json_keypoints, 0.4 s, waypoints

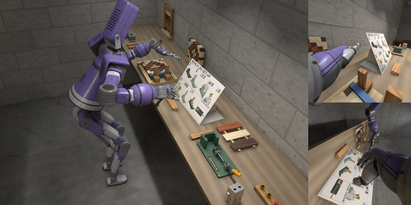R 390 -369 1026, 79 0 -61, -1 100 0, 43, tips 15 18 125, 24 76 126, 6 76 125, -10 41 66. L 547 158 965, -13 -68 -72, -80 50 -33, 28, tips 55 -104 75, 27 -141 100, 4 -153 102, -18 -145 97. Base. Camera -183 -1583 1966, 27 76 -59, 94 -33 0
{"right": {"points": [295.1, -369.0, 1099.8, 390.1, -400.0, 1026.3, 389.7, -337.5, 1026.1], "thumb": [15.2, 18.1, 124.5], "index": [24.1, 75.7, 125.9], "middle": [6.5, 75.6, 125.4], "ring": [-10.0, 40.6, 66.4]}, "left": {"points": [562.7, 239.5, 1051.6, 527.9, 169.5, 957.4, 566.6, 145.6, 973.1], "thumb": [55.3, -104.0, 74.7], "index": [26.5, -140.9, 100.3], "middle": [4.4, -153.2, 102.0], "ring": [-17.6, -144.6, 97.1]}, "base": [0.0, 0.0, 0.000]}

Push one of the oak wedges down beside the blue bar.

{"right": {"points": [295.2, -368.8, 1099.8, 390.2, -399.9, 1026.3, 389.9, -337.2, 1026.1], "thumb": [15.2, 17.4, 124.5], "ring": [-10.0, 40.6, 66.0]}, "left": {"points": [522.5, 208.0, 1044.4, 501.6, 160.0, 933.6, 525.6, 123.3, 955.9], "thumb": [55.2, -104.3, 74.7], "index": [26.9, -143.6, 96.3], "middle": [4.4, -153.3, 101.8], "ring": [-17.4, -144.8, 97.9]}, "base": [0.0, 0.1, 0.000]}
